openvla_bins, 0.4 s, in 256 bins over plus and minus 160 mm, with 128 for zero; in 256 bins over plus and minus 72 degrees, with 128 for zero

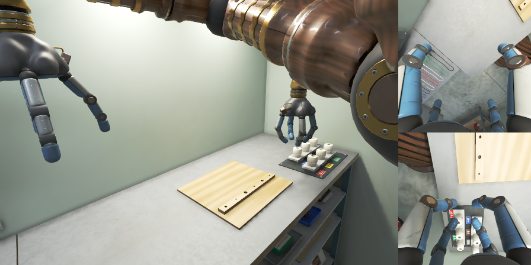R 410 28 890, 6 95 30, 10 -31 95, 55, tips 0 -38 179, 37 0 179, 0 37 179, -37 0 179. L -296 8 398, 5 95 29, 76 -23 61, 195, tips 0 110 179, 110 0 179, 0 -110 179, -110 0 179. Base. Camera 501, -5 -95 -30

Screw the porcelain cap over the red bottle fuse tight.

124 129 126 127 120 126 72 128 128 128 128 128 128 128 128 128 128 128 128 128 128 128 128 128 128 255 128 128 128 128 128 128 128 128 128 128 128 128 128 128 128
